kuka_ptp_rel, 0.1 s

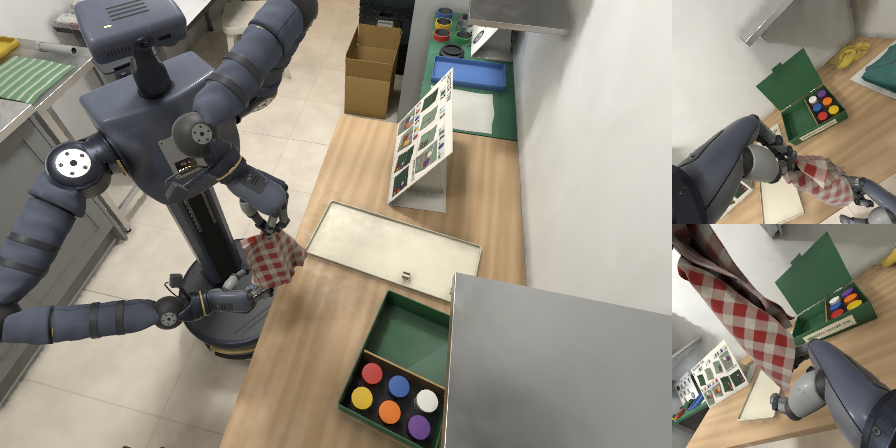R joints 57 60 -92 119 21 11 120, 408 -33 172, -30 93 -21, 95 31 0, 36, tips 15 22 124, 24 72 125, 6 72 125, -10 41 66, -21 39 60. L joints 145 5 -114 100 106 -83 110, 468 -11 393, 3 2 -100, -88 -47 -4, 0, tips 15 -37 125, 26 -46 124, 6 -47 125, -10 -43 56, -22 -41 51. Torso joints 701. Base. Camera 874 -206 1002, -44 40 -81, 67 74 0

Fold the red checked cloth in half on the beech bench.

R: GRIP(35.9)
R: SET_index({index_x 0.0, index_y -1.0, index_z 0.0})
L: PTP_REL {A1 0.01, A2 0.04, A3 0.00, A4 0.05, A5 -0.01, A6 0.01, A7 0.01}
